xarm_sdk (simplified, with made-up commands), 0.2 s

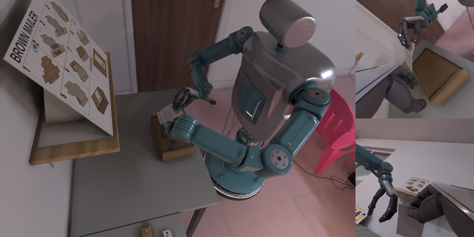R 522 14 185, 75 57 -34, 41 1 91, 0, tips 15 40 124, 22 50 125, 4 53 125. L 599 142 139, 15 0 -99, -2 100 0, 40, tips 15 -19 124, 21 -74 125, 4 -75 125. Base. Camera 764 619 822, -26 -63 -73, -95 29 9
right.set_servo_cartesian([521.5, 14.2, 185.3, 110.5, -13.3, 122.6])
right.set_gripper_position(0)
right.move_thumb(15.3, 40.5, 123.6)
right.move_index(21.9, 50.5, 124.6)
right.move_middle(3.7, 52.5, 125.2)
left.set_servo_cartesian([599.2, 142.0, 139.2, 179.9, 8.5, -179.1])
left.set_gripper_position(355)
left.move_thumb(15.4, -19.3, 124.1)
left.move_index(21.0, -74.1, 125.1)
left.move_middle(4.0, -74.5, 125.1)
base.move(0.0, 0.0, 0.0)

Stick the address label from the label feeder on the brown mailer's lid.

right.set_servo_cartesian([520.1, 18.5, 164.3, 110.4, -13.3, 122.9])
right.move_thumb(15.4, 50.9, 119.7)
right.move_index(20.6, 42.4, 121.1)
right.move_middle(4.1, 48.8, 123.4)
left.set_servo_cartesian([599.2, 142.0, 139.2, 180.0, 8.5, -179.1])
left.set_gripper_position(360)
left.move_thumb(15.5, -18.5, 123.9)
left.move_index(21.3, -73.6, 125.2)
base.move(0.1, 0.0, 0.0)
